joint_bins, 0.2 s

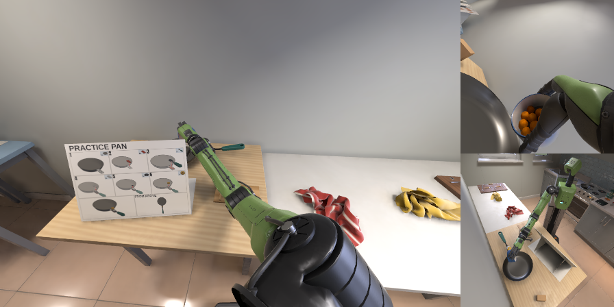R joints 37 21 69 -25 -3, 768 -392 131, 66 -39 -64, 72 9 69, 96, tips 15 -14 122, 21 104 125, 4 97 126, -12 94 122. Torso joints 681. Base. Head -46 40. Camera 110 -61 587, 54 -55 -64, -71 -70 0

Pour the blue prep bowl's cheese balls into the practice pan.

128 125 122 139 103 224 128 128 128 128 128 128 128 128 128 128 128 128 128 128 128 128 128 128
